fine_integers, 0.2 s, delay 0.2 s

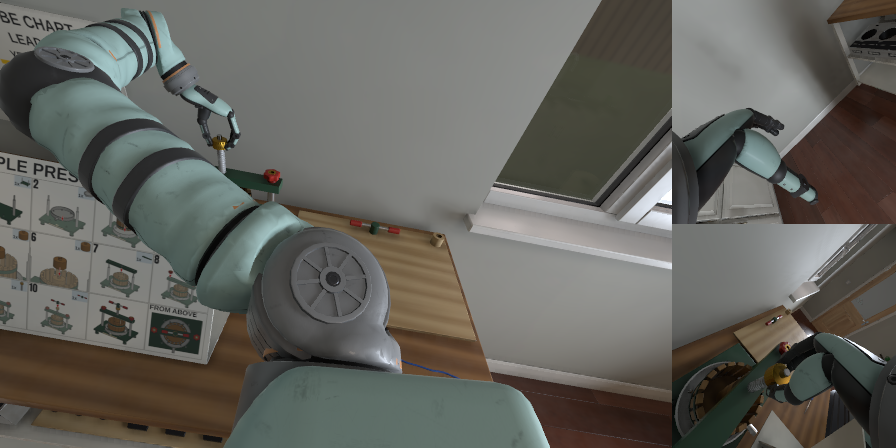R 341 -654 1059, -1 -1 -100, -99 -14 1, 23, tips 11 21 105, 18 57 106, 3 55 105. L 395 396 1073, 0 0 -100, -100 0 0, 81, tips 13 10 103, 18 -89 104, 3 -89 105. Base. Head -85 38. Camera 86 -87 1345, -3 -78 -62, -98 -9 16
34051,-65414,105884,23627,-20580,-2,2308,1066,2056,10464,1768,5707,10575,329,5541,10549,39518,39622,107262,22179,-22202,-9,8060,1270,1030,10332,1784,-8900,10427,347,-8949,10526,0,0,0,-14829,6628

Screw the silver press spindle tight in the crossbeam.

34099,-65406,105960,23280,-21048,-94,2914,1134,1788,10474,1781,6104,10601,324,5894,10581,39539,39649,107242,22186,-22200,-11,8060,1270,1030,10332,1784,-8900,10427,347,-8949,10526,-2,-5,-4,-14817,6627
